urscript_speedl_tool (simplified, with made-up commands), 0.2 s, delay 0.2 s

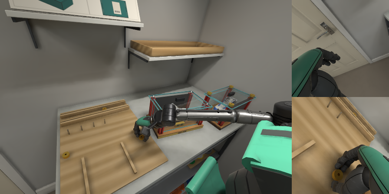R 21 467 397, 0 100 0, -71 0 70, 26, tips 15 26 125, 24 67 126, 6 68 125, -10 40 66, -21 39 60. L -470 122 8, 0 100 0, 66 0 -75, 96, tips 15 12 123, 21 -106 124, 4 -106 125, -13 -107 122, -28 -104 102. Base. Head -42 26. Camera 493, 5 52 85, 100 -9 0

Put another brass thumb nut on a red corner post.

right: speedl(in_tool([0.000, 0.000, 0.000, 0.00, 0.00, 0.00]), a=5)
right: rq_move(244)
right: set_thumb([0.000, 0.000, 0.000])
right: set_index([0.001, 0.001, 0.001])
right: set_middle([0.000, -0.015, 0.000])
right: set_ring([0.000, 0.000, 0.000])
right: set_little([0.000, 0.000, 0.000])
left: speedl(in_tool([0.000, 0.000, 0.000, 0.00, 0.00, 0.00]), a=5)
left: rq_move(0)
left: set_thumb([0.000, 0.000, 0.000])
left: set_index([0.000, 0.000, 0.000])
left: set_middle([0.000, 0.000, 0.000])
left: set_ring([0.000, 0.000, 0.000])
left: set_little([0.000, 0.000, 0.000])
set_base([0.000, 0.000, 0.00])
set_head([0.00, 0.00])
